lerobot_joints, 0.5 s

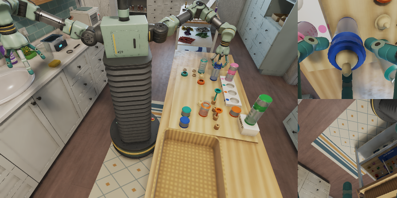R joints 6 118 11 107 -99 119 70, 320 -468 393, 0 0 -100, 0 100 0, 142, tips 0 -82 147, 71 41 147, -71 41 147. L joints 68 130 -92 100 -102 81 -146, 51 681 155, 0 0 -100, 0 -100 0, 61, tips 0 37 146, 33 -20 146, -34 -20 146. Torso joints 431. Base. Camera 1047 31 780, -73 8 -68, 12 99 0
{"right_j1.pos": 5.5, "right_j2.pos": 117.5, "right_j3.pos": 10.5, "right_j4.pos": 106.9, "right_j5.pos": -98.9, "right_j6.pos": 118.6, "right_j7.pos": 69.9, "right_grip.pos": 100, "right_thumb_x.pos": 0.0, "right_thumb_y.pos": -81.8, "right_thumb_z.pos": 146.7, "right_index_x.pos": 70.7, "right_index_y.pos": 40.8, "right_index_z.pos": 146.7, "right_middle_x.pos": -70.7, "right_middle_y.pos": 40.8, "right_middle_z.pos": 146.7, "left_j1.pos": 67.9, "left_j2.pos": 129.9, "left_j3.pos": -92.1, "left_j4.pos": 100.1, "left_j5.pos": -102.2, "left_j6.pos": 81.3, "left_j7.pos": -145.5, "left_grip.pos": 43, "left_thumb_x.pos": 0.0, "left_thumb_y.pos": 37.1, "left_thumb_z.pos": 146.3, "left_index_x.pos": 33.3, "left_index_y.pos": -19.7, "left_index_z.pos": 146.2, "left_middle_x.pos": -33.6, "left_middle_y.pos": -19.8, "left_middle_z.pos": 146.4, "t1.pos": 430.8, "forward.pos": 0.0, "left.pos": 0.0, "turn_left.pos": 0.0}

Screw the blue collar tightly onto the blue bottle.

{"right_j1.pos": 5.5, "right_j2.pos": 117.5, "right_j3.pos": 10.5, "right_j4.pos": 106.9, "right_j5.pos": -98.9, "right_j6.pos": 118.6, "right_j7.pos": 69.9, "right_grip.pos": 100, "right_thumb_x.pos": 0.0, "right_thumb_y.pos": -81.8, "right_thumb_z.pos": 146.7, "right_index_x.pos": 70.7, "right_index_y.pos": 40.8, "right_index_z.pos": 146.8, "right_middle_x.pos": -70.7, "right_middle_y.pos": 40.8, "right_middle_z.pos": 146.8, "left_j1.pos": 71.2, "left_j2.pos": 129.7, "left_j3.pos": -92.1, "left_j4.pos": 99.9, "left_j5.pos": -105.5, "left_j6.pos": 85.2, "left_j7.pos": -96.4, "left_grip.pos": 52, "left_thumb_x.pos": 0.0, "left_thumb_y.pos": 45.1, "left_thumb_z.pos": 146.3, "left_index_x.pos": 39.9, "left_index_y.pos": -22.8, "left_index_z.pos": 146.2, "left_middle_x.pos": -38.6, "left_middle_y.pos": -22.8, "left_middle_z.pos": 146.4, "t1.pos": 430.7, "forward.pos": 0.0, "left.pos": 0.0, "turn_left.pos": 0.0}
